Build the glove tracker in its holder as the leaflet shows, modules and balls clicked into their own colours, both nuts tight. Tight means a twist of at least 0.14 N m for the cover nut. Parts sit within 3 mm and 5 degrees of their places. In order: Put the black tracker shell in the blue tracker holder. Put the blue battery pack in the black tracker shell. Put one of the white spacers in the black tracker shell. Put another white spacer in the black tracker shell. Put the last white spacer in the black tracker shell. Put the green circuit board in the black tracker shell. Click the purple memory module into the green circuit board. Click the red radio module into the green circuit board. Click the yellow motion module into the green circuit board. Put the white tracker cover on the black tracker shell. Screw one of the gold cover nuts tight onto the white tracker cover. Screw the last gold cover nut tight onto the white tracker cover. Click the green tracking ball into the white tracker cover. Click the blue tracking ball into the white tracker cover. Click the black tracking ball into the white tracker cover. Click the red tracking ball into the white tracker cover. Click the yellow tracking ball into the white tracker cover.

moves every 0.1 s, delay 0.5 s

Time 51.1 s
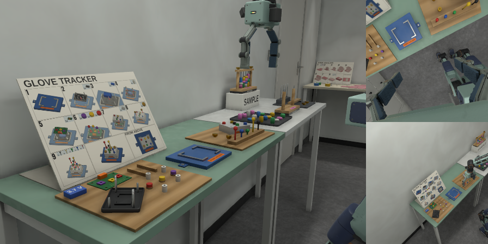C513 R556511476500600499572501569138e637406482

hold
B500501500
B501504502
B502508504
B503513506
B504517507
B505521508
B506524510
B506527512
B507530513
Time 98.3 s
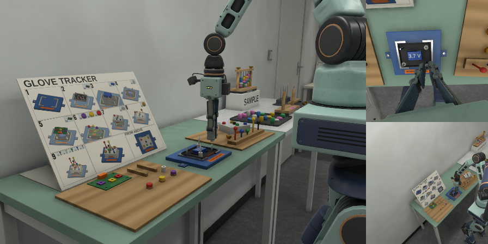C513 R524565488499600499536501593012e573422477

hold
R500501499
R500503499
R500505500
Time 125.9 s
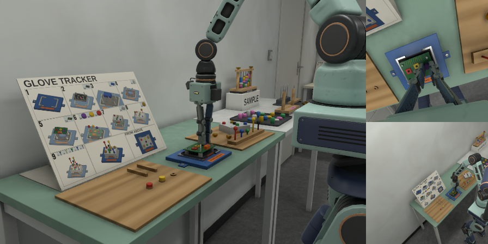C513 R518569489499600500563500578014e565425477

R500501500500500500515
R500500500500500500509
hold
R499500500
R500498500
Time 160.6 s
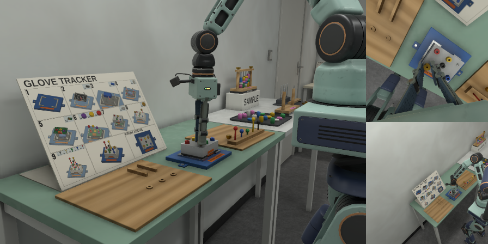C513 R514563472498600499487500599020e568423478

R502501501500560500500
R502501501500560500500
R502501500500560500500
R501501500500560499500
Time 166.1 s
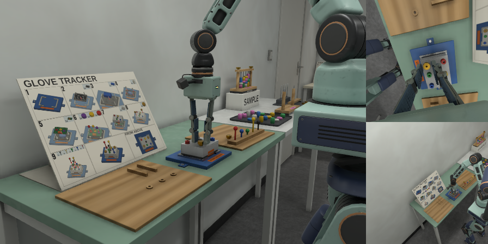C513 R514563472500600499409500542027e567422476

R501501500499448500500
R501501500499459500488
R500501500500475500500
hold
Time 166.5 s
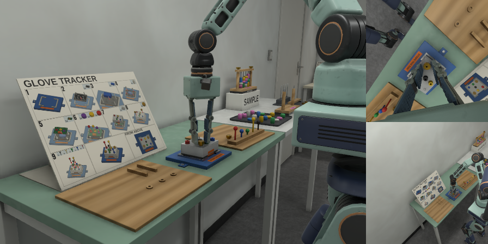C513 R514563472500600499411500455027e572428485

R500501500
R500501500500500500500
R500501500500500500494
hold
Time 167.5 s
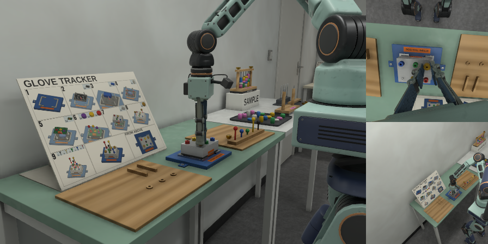C513 R514563472501600500475500403020e576435493

R500501501501560500500e489486481
R500501502501560500500
R500501502501560500500
R500501502501560500500
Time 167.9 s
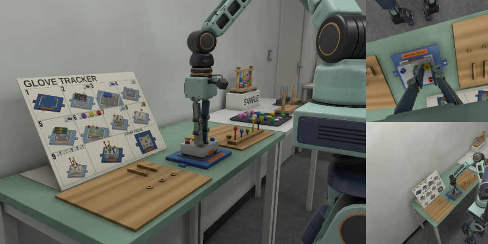C513 R514563472501600499438500422020e574431490

R501501502501560500500
R501501502501559500500
R501501502501559500500
R502501502501560500500
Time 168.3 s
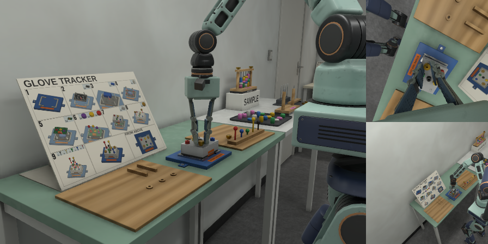C513 R514563472500600498400500498020e570425482

R502501502501560500500
R502500502501560500500
R503500502501559500500
R503500502500559499500
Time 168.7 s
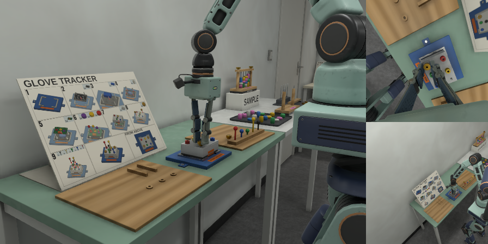C513 R514563472499600499436500577020e565421472

R503501501500560499500
R503501501501559499500
R503501500501560499500e490499484
R503501500500560499500
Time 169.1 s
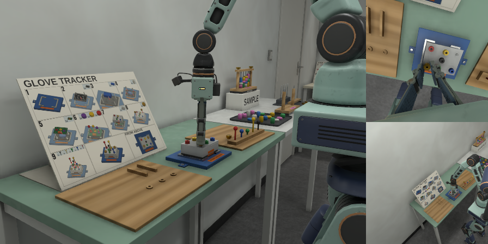C513 R514563472498600500521500598020e560418463

R502501500500559499500
R502501500500560499500
R502501499500560499500
R502500499500560499500
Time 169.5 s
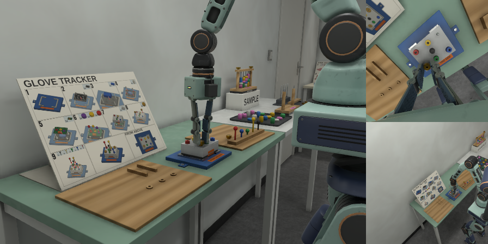C513 R514563472499600501589501546020e556416455

R501500499500559499500
R501501499500559499500
R501501499500559499500
R500501499500560499500
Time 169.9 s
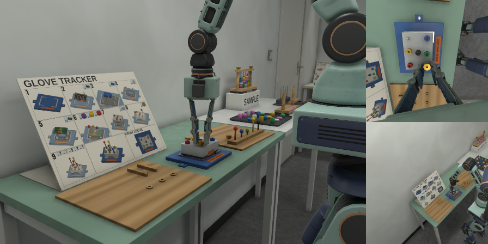C513 R514563473500600501591500459020e552417449

R500501499500558499500
R500501499500549499500
R500501500500537500500e489506483
R500501500500521500500
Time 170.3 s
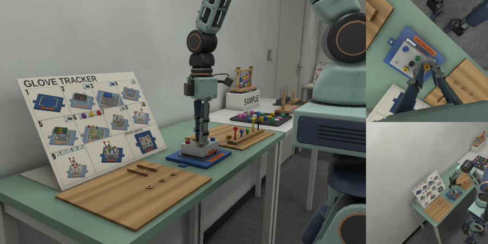C513 R514563473501600500525500403020e547417442

hold
hold
R500500500500499500514
R500500500500499500507
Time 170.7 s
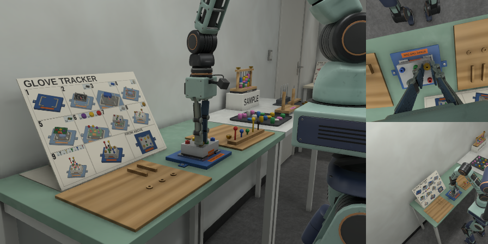C513 R514563473501600499444500417020e543419436

hold
hold
hold
hold
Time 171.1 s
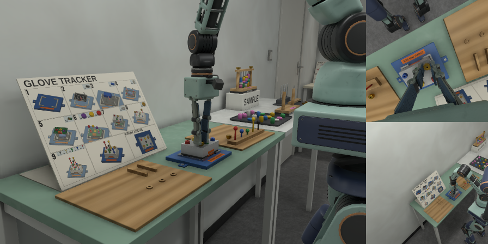C513 R514563473500600499430500429020e541420432

R500500500500498500500
R500500500500485500500
R500499500500470500500
R500499500500456500500
R501499500500446500500
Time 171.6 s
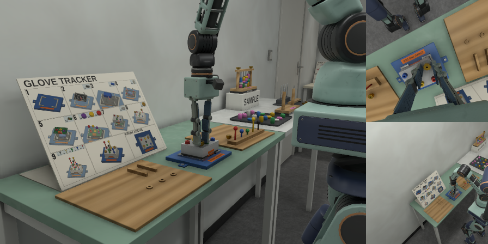C513 R514563473500600499430500428027e541420432

R501499500500442500500
R501500500500441500500
R501500500500440500500
R501500500500440501500
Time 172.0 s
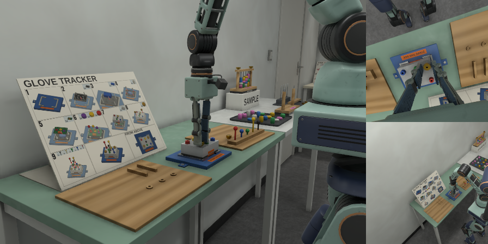C513 R514563473501600499448500415027e542420434

R501500501500441501500
R500500501500442500500
R500499501500441500500
R500499501500441500500
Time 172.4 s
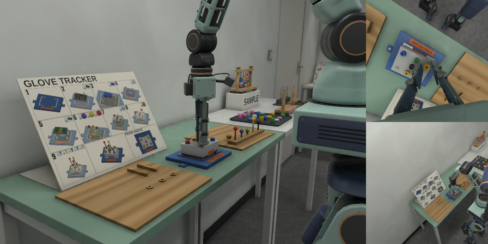C513 R515563472502600501530500405027e546418440

R500500501500441500500e511500519
R500500500500440499500
R500500501500442499500
R500500500499441499500
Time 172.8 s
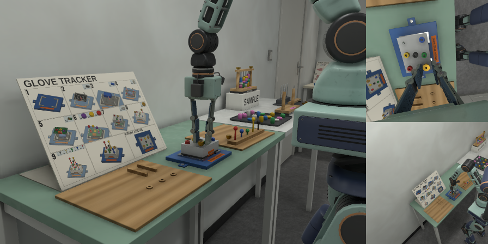C513 R515563472501600502593500464027e550416446

R500500500499440500500
R499500501500441500500
R499500500500441500500
R499500500500441500500
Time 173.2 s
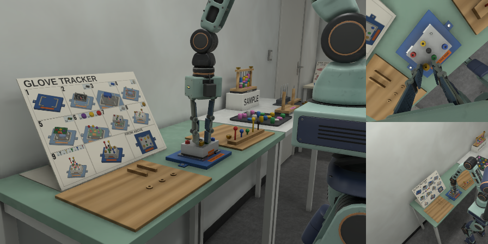C513 R514563473499600502587500550027e555416453

R500500500500441500500e512507522
R499500500500441499500
R499500500500440499500
R499500500499441500500
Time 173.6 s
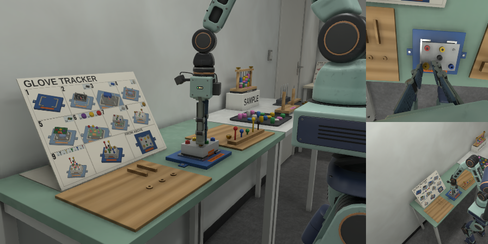C513 R514563473498600501515499599027e559417461

R500501499499441500500
R500501499500440500500
R500500499500441499500
R501500499500441499500
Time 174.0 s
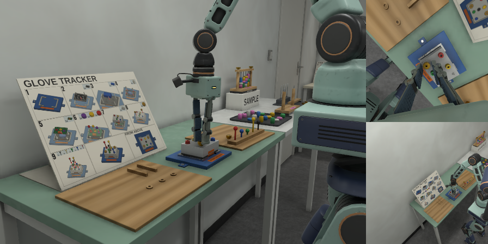C513 R514563473499600500432499574027e564419469

R501500499500441500500e511514521
R501500499500443500500
R500501500500451499500
R500502500500462499489
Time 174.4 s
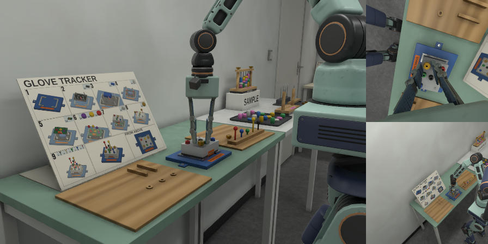C513 R514563472500600499400499493027e568423478

R500501500499479500500
hold
R500500500500499500500
hold
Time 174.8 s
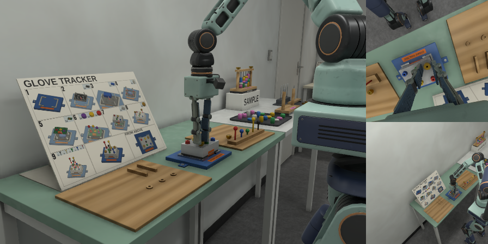C513 R514563472501600500442500419027e573429487

R500500500500500500494
hold
hold
R500500500500515500500
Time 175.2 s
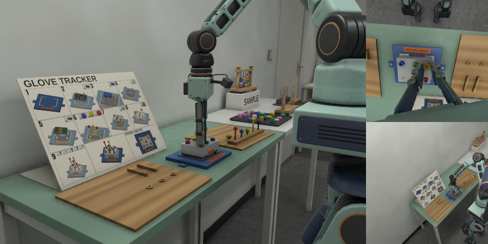C513 R514563472501600499475500403020e574432491

R500500500500532500500
R500500500500546500500
R500500500500554501500
R500500501501558501500e491488482
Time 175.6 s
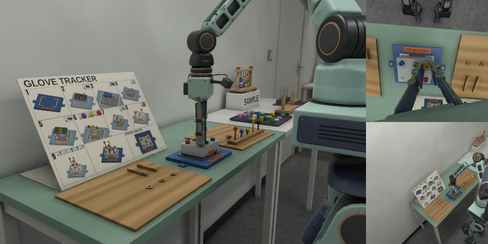C513 R514563472501600500475500403020e574432490

R500500501501559500500
R500500501500560500500
R500500502500559500500
R500500502501560500500
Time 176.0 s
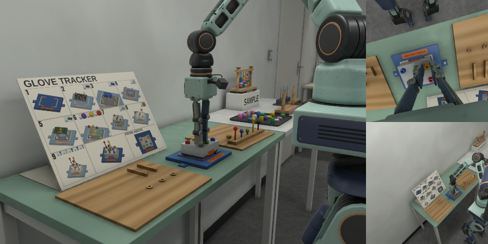C513 R514563472501600499437500422020e572429487

R501500502501560500500
R501500502501560500500
R501500502501560500500
R502500502501559499500
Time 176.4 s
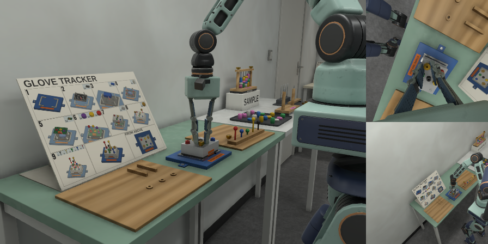C513 R514563472499600498400499498020e568424479

R502500502501559499500
R502500502501559500500
R503500502501560500500
R503500502500560499500
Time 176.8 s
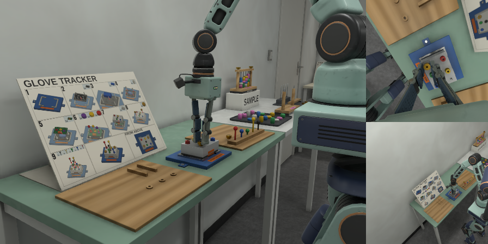C513 R514563472498600499436500577020e564419470

R503501501500559499500
R503501500501559499500
R503501500501559499500
R503501500500560499500
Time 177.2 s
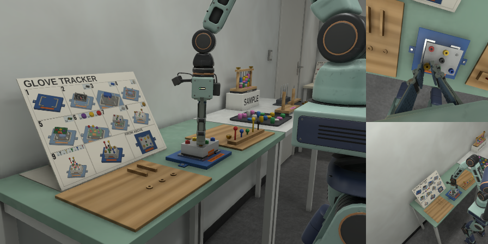C513 R514563472498600500520500598020e559417461

R502501500500559499500
R502501499500560499500
R502501499500559499500e491502486
R502501499500560499500
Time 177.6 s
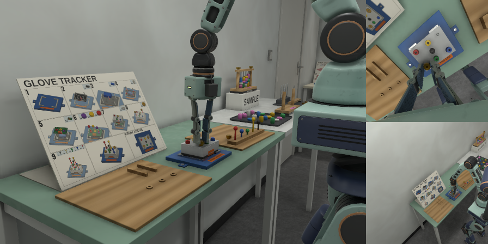C513 R514563472499600501589501545020e555416453

R501501499500559499500
R501501499500559499500
R501500499500558499500
R501500499500559500500
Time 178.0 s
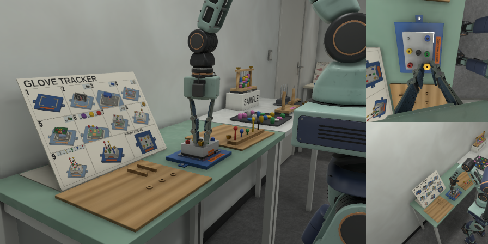C513 R514563473500600501591500459020e550417446

R500500499500557499500
R500500499500549499500
R500500500500538499500
R500500500500521500500
